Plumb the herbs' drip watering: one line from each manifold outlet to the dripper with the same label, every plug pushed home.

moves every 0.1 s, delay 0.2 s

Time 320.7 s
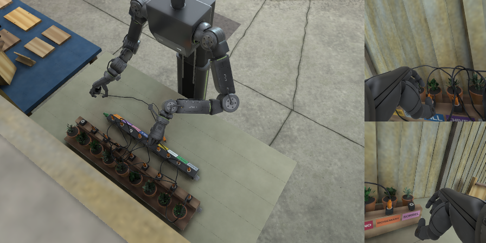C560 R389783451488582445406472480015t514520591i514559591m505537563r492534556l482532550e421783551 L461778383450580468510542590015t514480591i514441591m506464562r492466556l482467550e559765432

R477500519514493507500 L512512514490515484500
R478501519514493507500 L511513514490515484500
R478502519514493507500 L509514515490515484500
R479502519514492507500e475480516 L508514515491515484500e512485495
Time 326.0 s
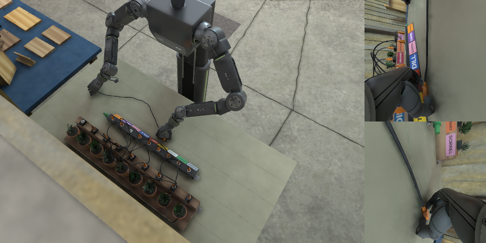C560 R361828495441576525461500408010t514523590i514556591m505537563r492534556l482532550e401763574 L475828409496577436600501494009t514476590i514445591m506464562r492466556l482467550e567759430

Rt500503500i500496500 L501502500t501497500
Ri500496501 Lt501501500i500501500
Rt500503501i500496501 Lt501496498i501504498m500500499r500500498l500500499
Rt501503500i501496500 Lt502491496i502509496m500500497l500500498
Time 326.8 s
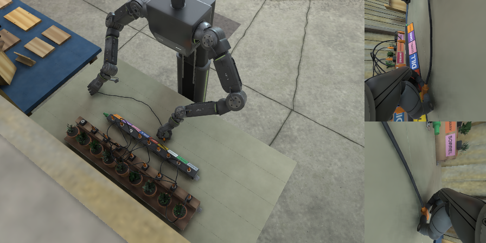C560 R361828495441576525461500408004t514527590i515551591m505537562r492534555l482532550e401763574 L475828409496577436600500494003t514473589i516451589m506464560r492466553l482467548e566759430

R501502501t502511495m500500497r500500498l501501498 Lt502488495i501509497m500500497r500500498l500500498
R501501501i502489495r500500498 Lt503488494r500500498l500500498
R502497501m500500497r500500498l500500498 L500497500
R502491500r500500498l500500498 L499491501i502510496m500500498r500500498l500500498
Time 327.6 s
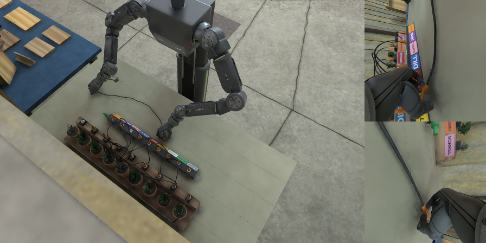C560 R362824495441577525461500408002t515528590i515549590m505537556r492534550l482533545e399761575 L475824410496577436600500494003t514473590i517452590m506464554r492467549l482466544e567757429

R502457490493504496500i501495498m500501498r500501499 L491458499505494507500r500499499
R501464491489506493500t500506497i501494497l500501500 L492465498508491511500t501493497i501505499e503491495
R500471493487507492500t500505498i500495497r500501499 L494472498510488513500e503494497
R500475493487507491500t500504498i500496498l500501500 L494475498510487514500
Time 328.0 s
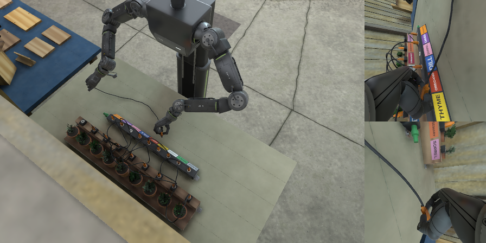C560 R363810491444579523459497409002t515528590i516549591m505537553r492534548l482534543e396756576 L472810410495579439600505498004t515473590i515451591m506463553r492465548l482465543e568753426

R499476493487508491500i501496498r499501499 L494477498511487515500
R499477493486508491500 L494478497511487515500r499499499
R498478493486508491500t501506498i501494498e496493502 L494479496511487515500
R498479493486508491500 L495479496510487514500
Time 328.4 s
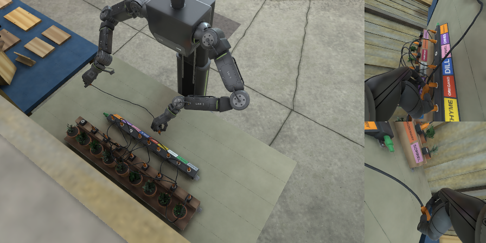C560 R363802488454588515450488414003t514528590i515549591m505538553r492535547l482535543e395754577 L469802409490585448597521515004t515473590i516451592m506462553r492465547l482465543e569752426

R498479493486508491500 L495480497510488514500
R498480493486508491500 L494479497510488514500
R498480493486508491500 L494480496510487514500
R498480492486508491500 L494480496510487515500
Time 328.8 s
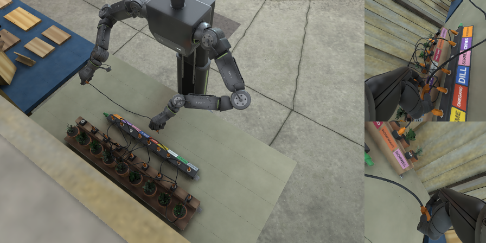C560 R362795485465594503440481422003t514528590i515549591m505538553r491536547l482535543e394752578 L467795408482589457589533532004t515473590i516451592m506462553r491464547l482465543e570753427

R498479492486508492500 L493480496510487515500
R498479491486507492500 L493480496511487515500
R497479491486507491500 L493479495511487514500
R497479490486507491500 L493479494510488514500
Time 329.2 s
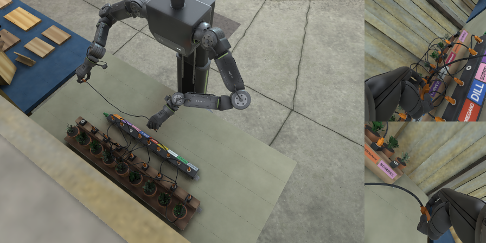C560 R361788482475596491431475432003t514528590i515549591m505538553r491536547l482535543e394753578 L464788407473590465576542550004t515473590i516451592m506462553r491464547l482465543e569755428

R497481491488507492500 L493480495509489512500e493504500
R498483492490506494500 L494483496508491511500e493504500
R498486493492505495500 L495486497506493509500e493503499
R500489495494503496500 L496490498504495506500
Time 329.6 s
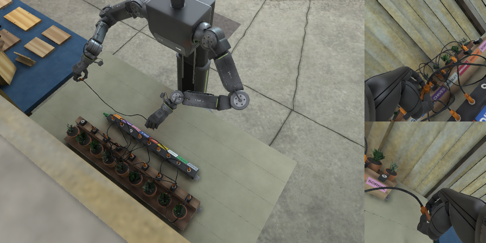C560 R361782478483596478423473442003t514528590i515549591m505538553r491536547l482535543e395754577 L461781405464589471561546565004t515473590i516451592m506462553r491464547l482465543e567757429

R500493497496502498500 L498493498502497504500
hold
hold
L501499501
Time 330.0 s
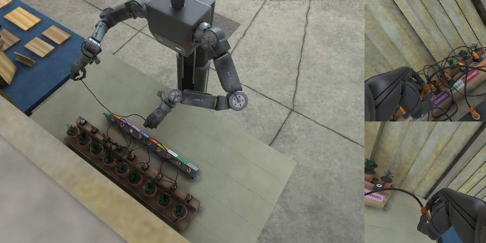C560 R360778476486595472420473447003t514528590i515549591m505538553r491536547l482535543e395756576 L459778404459587474554546570004t515473590i516451592m506462553r491464547l482465543e566758429

hold
hold
Li500506497
hold
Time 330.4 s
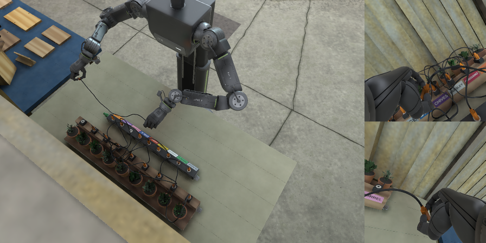C560 R360778476486595471420472447003t514528590i515549591m505538553r491536547l482535543e395756576 L459778404459587474554547570004t515473590i516451592m506462553r491464547l482465543e566758429

R499499496498501499500t501509496i502491495 L499502502501498501500t501490496i501509496
R496499488496502497500t501510495i502490494 L494505504503496504500t502488495i502510495
R492499478491505494500t501511495i502489494 L488510507505493508500
R488500469487507492500 L484514510507490512500t502488494i502510495
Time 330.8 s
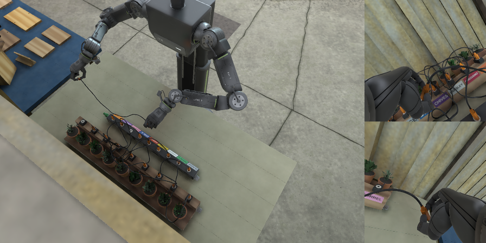C560 R360778475486595471419472448002t515528590i516549591m505538553r491536547l482535543e395757574 L459778404458587474553547571003t515473590i515452591m506462553r491464547l482465543e565759429

R487501464484508491500r500501500 L481517511508487515500
R488501463483508490500t501513494i503487492e507522464 L481517512508486517500
R490500464482509490500t501516492i503485490e509520464 L482517511508486517500
R492501465482509490500t502518490i504483488 L483517511508486517500
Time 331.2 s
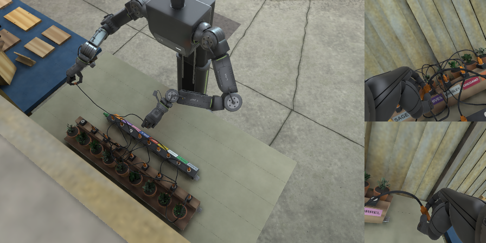C560 R356778464492590458413473458002t514528590i515549591m505538553r491536547l482535543e397764563 L453783407450583475537546580003t515473591i516452591m506462553r491464547l482465543e558769437

R494501465482509490500t503520488i505482486 L483517511509486517500
R496502465482509490500t504521487i505480484 L483517510509486517500
R498502465482509490500t503522486i505479483 L483517510509486517500e476521531
R501503465482509490500t503522486 L483518510509486516500
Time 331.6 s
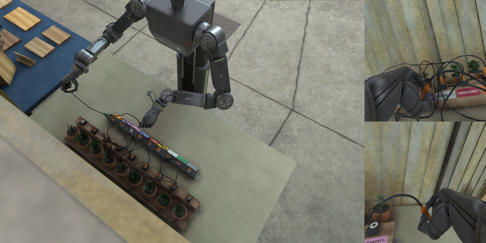C560 R353779452498581441407478472001t514529590i515549591m505538553r491536547l482535543e401771551 L446789410438574474514543589003t515473591i516452591m506462553r491464547l482465543e551779448

R507504465482509490500 L483518510509486517500
R514506466483510489500 L483519510509486517500
R522508469483510489500 L483520510508486517500
R528510472483509490500t503520488i505480485 L483522510508486516500
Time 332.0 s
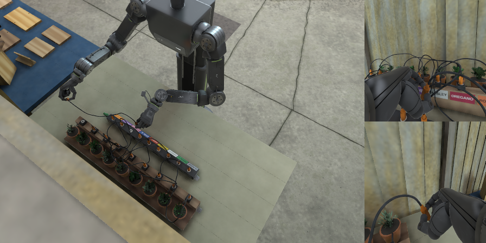C560 R353780439500567426402485486001t514529590i515549592m505538553r491536547l482535543e409777539 L439795413429564470491533594003t515473591i516452591m506462553r491464547l482465543e542785459

R531516476484508491500t502515492i504484489m500500499r500500499l500500499e538516479 L483524510508488514500
R528522479488506493500t501511495i503487492m500501499e527510487 L484524509506491511500
R522526483492504496500t501510496i503489493e513505494 L486523507504495507500
R515526487496502498500e503501497 L490520505
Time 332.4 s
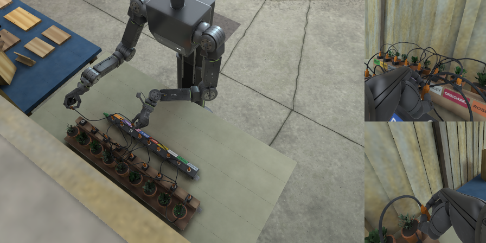C560 R362784429499551414400495499001t514529590i515549592m505538552r491536547l482535543e421782531 L433802416423554465471521594003t515473591i516452591m506462553r491464547l482465543e533788469

R509522491m500500501e498499499 L493516503501499501500
R505516495e495498500 L496511502
R503510498e495498500 L498507501
hold
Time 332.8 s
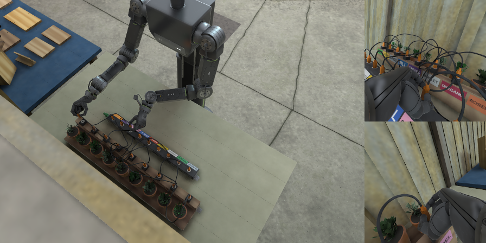C560 R367792424498547412400498501002t514529590i515549592m505539552r491536546l481535542e422783531 L429809418422551463467517593003t515473591i516452591m506462553r491464547l482465543e529788471

hold
hold
hold
R500502500497500501500 L500502500502500500500
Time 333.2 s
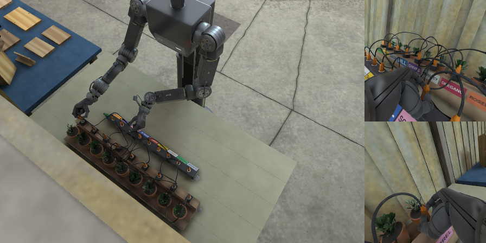C560 R367794424498547412400498501002t514529590i515549592m505538553r491536546l481535542e421782531 L429810418422551463467517593003t515473591i516452591m506462553r491464547l482465543e529788471

R499505499495500502500 L500504500505500501500
R500506499495500503500 L500505500505500501500
R501505500496500502500e502500500 L501505500504500501500
R501505500e498499502 L501506500502500500500t501486493i502512493
R501505501e495498502 L501506500t502483491i503514491
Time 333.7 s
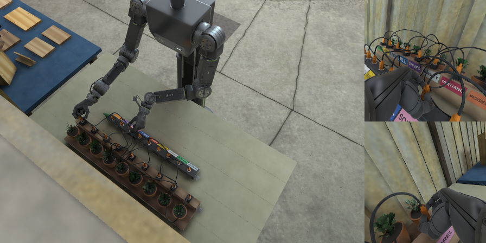C560 R367796423497543410400496501002t514529590i515549592m505538553r491536546l481535542e423783530 L429812418422552466467513594003t515473591i516452591m506462553r491464547l482465543e528788471

R500505500 L500506500t502481489i503516489
R501505500 L500506500t503479487i504518488
R501506499 L500507500t503477485i505520486
R501506499t501513494i503487491l500500501 L500507500t503477484i505521485
